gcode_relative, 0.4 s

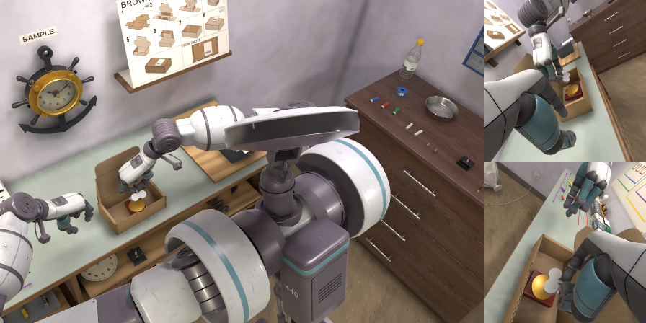R 620 60 95, 13 -3 -99, 18 98 0, 0, tips 24 45 133, 28 66 136, 9 56 79. L 578 274 124, 4 -17 -98, -21 96 -18, 16, tips 22 -33 153, 23 -83 154, 8 -55 93. Base. Camera -292 508 1367, 47 -49 -74, -63 -77 11

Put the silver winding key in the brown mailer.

T1 G91 G1 X1.6 Y4.8 Z-39.4 A0.3 B-0.3 C0.0 S0.0
T1 M100 (middle) 0.0 -1.0 1.1
T2 G91 G1 X0.0 Y0.0 Z0.0 A0.0 B0.0 C0.0 S16.4
